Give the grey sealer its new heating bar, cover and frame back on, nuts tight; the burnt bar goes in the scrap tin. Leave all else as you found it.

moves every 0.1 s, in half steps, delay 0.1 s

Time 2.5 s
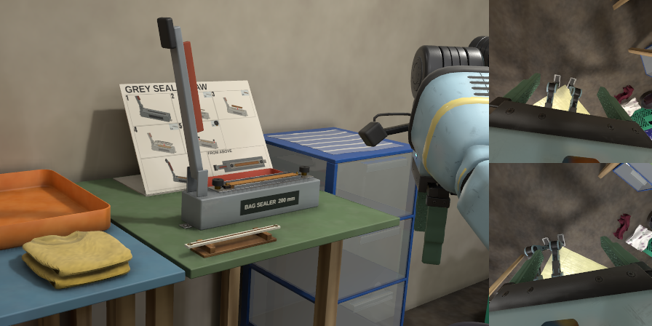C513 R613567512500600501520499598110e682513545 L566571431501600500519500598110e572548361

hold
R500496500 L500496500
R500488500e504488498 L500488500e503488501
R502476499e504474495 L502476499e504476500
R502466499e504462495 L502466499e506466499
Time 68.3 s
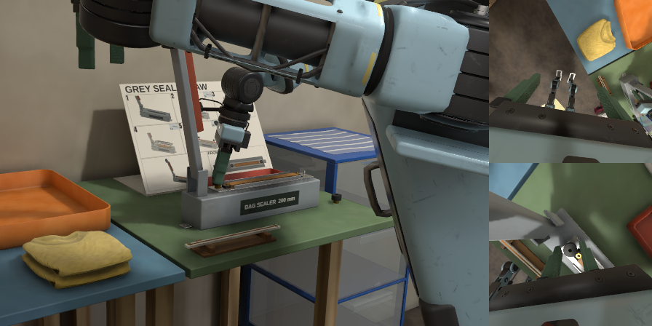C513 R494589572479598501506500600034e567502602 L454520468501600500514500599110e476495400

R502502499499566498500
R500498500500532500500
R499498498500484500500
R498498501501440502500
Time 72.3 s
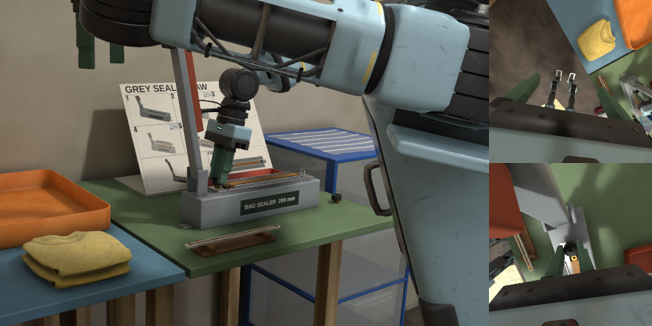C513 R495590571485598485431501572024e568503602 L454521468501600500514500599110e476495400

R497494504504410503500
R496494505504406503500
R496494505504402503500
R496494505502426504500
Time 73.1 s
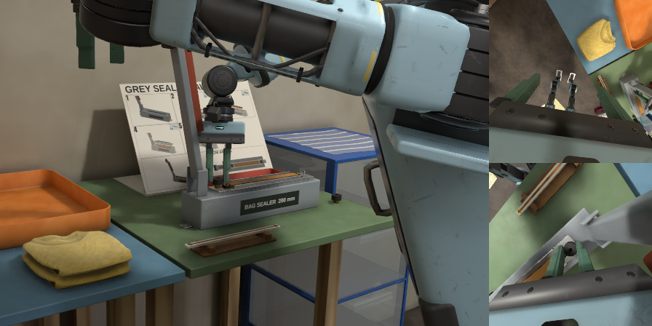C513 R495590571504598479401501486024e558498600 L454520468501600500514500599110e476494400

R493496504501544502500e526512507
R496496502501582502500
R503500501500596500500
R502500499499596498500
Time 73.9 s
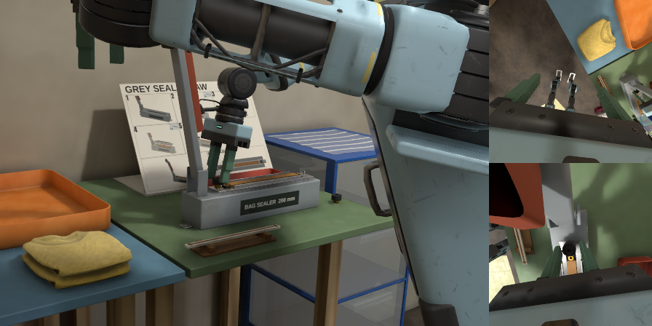C513 R494589572483598488444500583034e569503602 L454521468501600500514500599110e476495400

R500500500499588498500
R500502500499588498500
R500502500499588498500e481496498 Le501498502
R502500499499586498485
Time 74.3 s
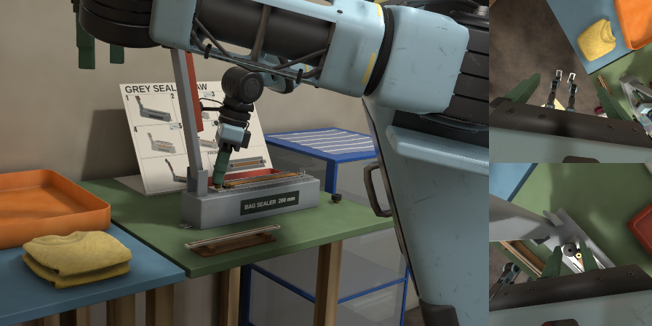C513 R494590572479598502507500600034e567503602 L454521468501600500514500599110e476495400

R502502499499562498500
R500500500498528501500
R500500500498480501500
R500500500500436500500
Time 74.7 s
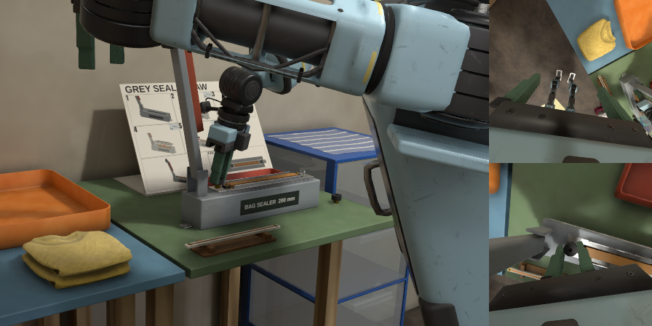C513 R494589572481598509541500591025e566502601 L454521468501600500514500599110e476495400

R498500501501416502500
R498500501501414502500
R498500501501414502500
R498500501502412504500
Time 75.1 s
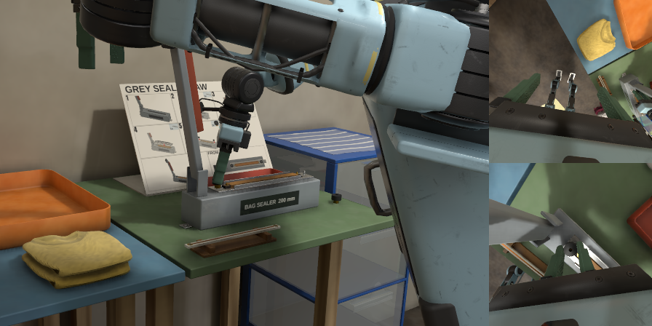C513 R494590571480598495480501598025e570504602 L454521468501600500514500599110e476495400

R497500504502412504500
R497500504504412503500
R497500504504410503500
R497500504504410503500
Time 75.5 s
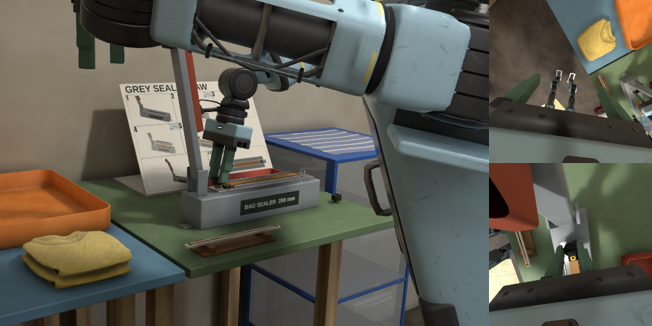C513 R495590571487598483424501565025e567502601 L454521468501600500514500599110e476495400

R496500505505406504500
R496500505505402504500
R496500505502418504500
R494500505502456504500
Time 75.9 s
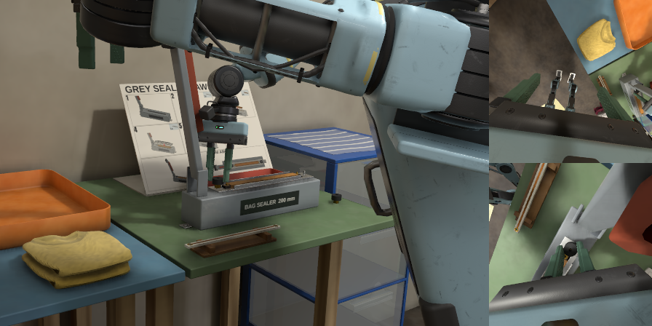C513 R495589571501598478400501500025e559498600 L454521468501600500514500599110e476495400

R494500505502508504510
R494500505502560504508e530514507
R494500505501592502500e544520511
R494500505500598500500
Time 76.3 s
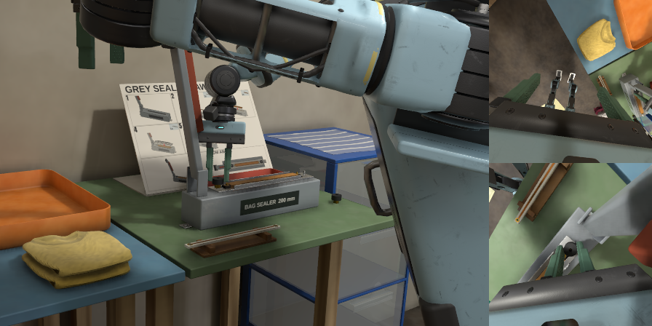C513 R495589571497598479401501517025e563500601 L454520468501600500514500599110e476495400

R496500505500598500500
R500500500500592500500
R502500499499588498500
R502500499499586498500
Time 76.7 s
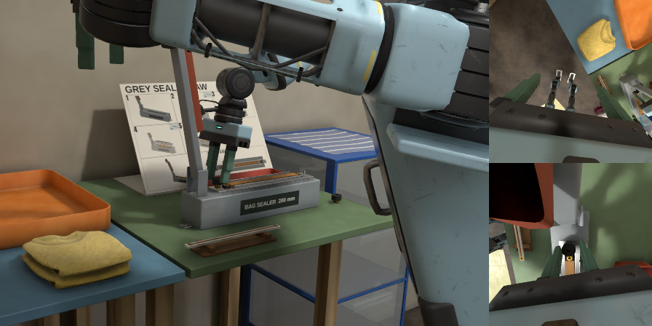C513 R494589572484598487437500577033e569503602 L454521468501600500514500599110e476495400

R500500500499588498500e504504500
R500500500499586498500
R500500500499588498500e485498501
R499500498497590499500
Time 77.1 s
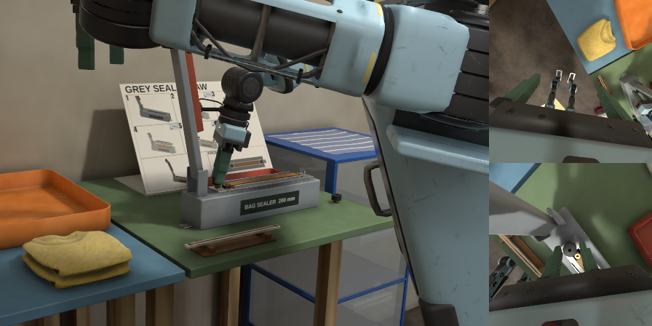C513 R494589572479598500497500600033e568502602 L454521468501600500514500599110e476495400

R502502499499580498485
R500500500500550500500
R500500500500510500500
R500500500500462500500
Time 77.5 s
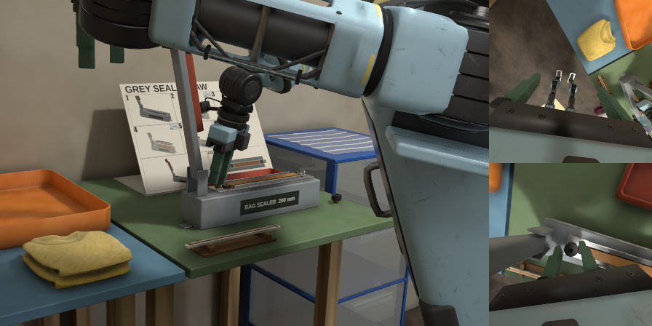C513 R494590572481598509543500590033e564500601 L454521468501600500514500599110e476495400

R500498500501426502500
R500498500499414503500
R500498500501412502500
R501498502503412501500
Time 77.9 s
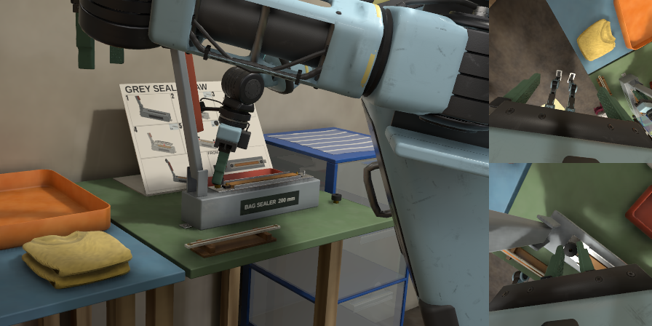C513 R494589571479598498491501600025e569503602 L454521468501600500514500599110e476495400

R499498503503412501500
R499496503504412503500
R497496504504412503500
R497496504504410503500
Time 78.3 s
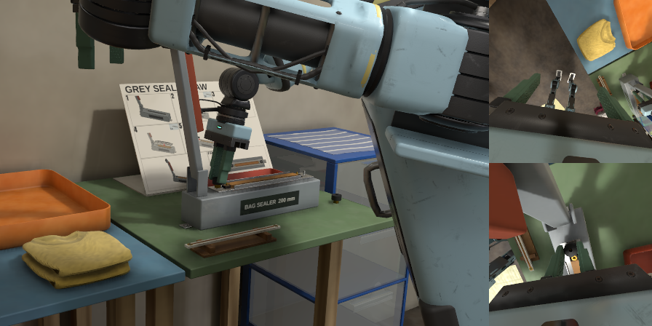C513 R494590571485598485431501573025e567501602 L454521468501600500514500599110e476495400

R498496505504410503500
R496496506504406503500e470494498
R496496506504402503500
R494496505502426504500
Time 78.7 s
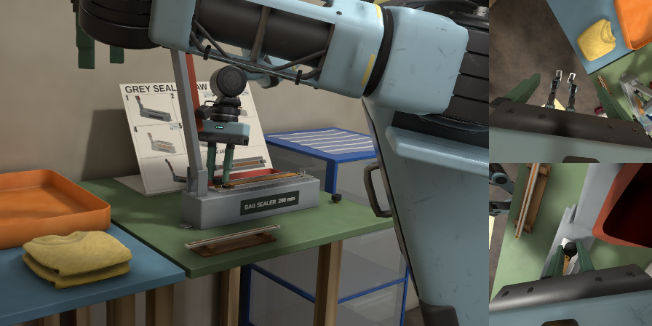C513 R495589571499598478401501511025e560499600 L454521468501600500514500599110e476495400

R494496505502466504500
hold
hold
R494496505502544504510
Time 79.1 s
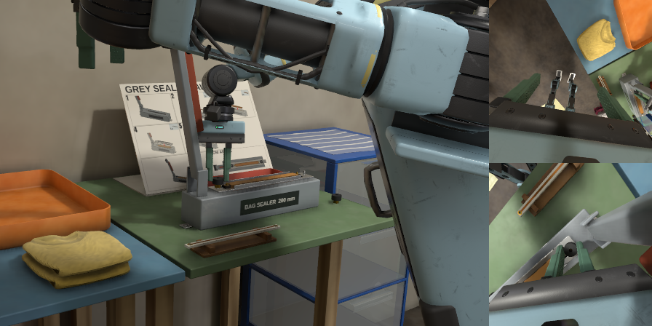C513 R495589571504598478401501487025e558499600 L454520468501600500514500599110e476495400

R494496505503586501509
R496496505500598500500
R495498503500598500500e538518508
R495498503500596500500
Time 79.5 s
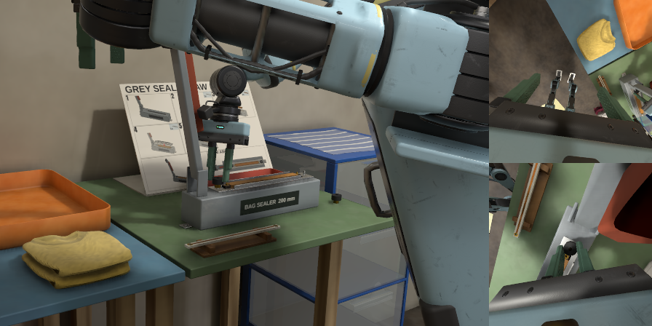C513 R494589572491598481410500543032e567502602 L454520468501600500514500599110e476495400

R500500500499592498500
R502500499499590498500
R502502499499588498500
R500502500497588499500e498502501
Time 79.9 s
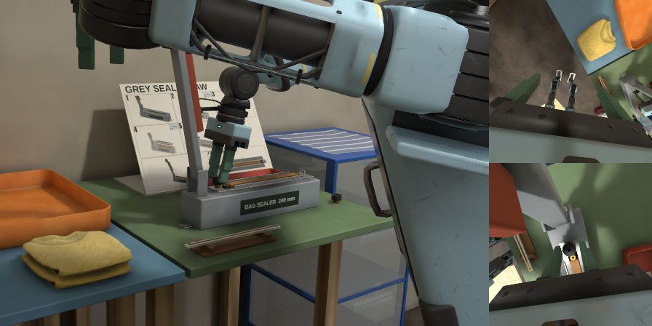C513 R494589572481598492459500591034e570503602 L454521468501600500514500599110e476495400

R500502500497588499500
R502502499499588498500e481498498 Le501500502
R500500500499588498485
R500502500499564498500
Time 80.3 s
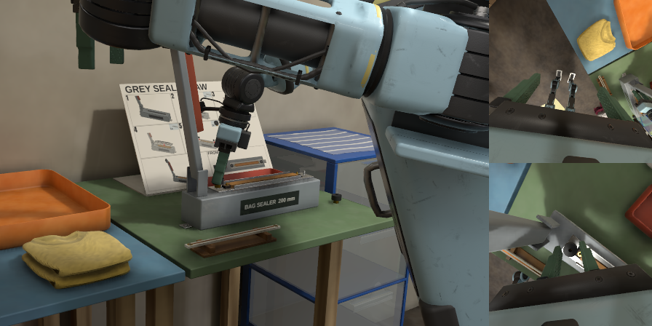C513 R494589572480598505524500597034e566502601 L454520468501600500514500599110e476495400

R499502498500528500500
R500500500500480500500
R500500500500436500500
R500500500501414502500
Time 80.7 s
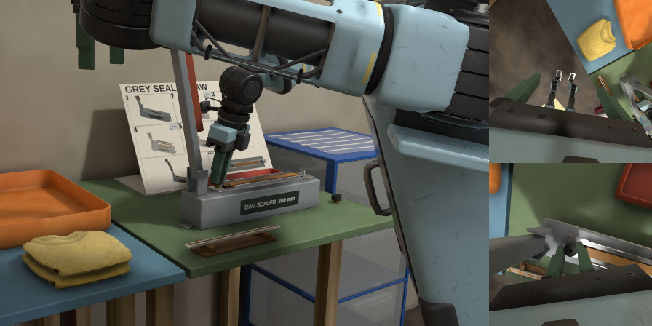C513 R494589572480598506530500595024e567502602 L454521468501600500514500599110e476495400

R500500500501412502500
R498500501501412502500
R499500503501414502500
R499500503502412504500
